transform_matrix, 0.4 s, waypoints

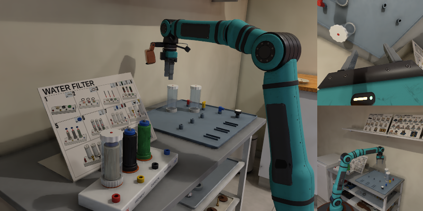R 728 -232 223, 0 1 -100, -73 68 0, 75. Camera 10 891 461, 54 -79 -28, -82 -57 4
matrix: -0.681 -0.732 0.003 0.728 -0.732 0.681 0.010 -0.232 -0.009 0.004 -1.000 0.223; gripper: 0.075

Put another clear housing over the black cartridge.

matrix: -0.573 -0.819 0.003 0.767 -0.819 0.573 0.002 -0.339 -0.003 -0.002 -1.000 0.192
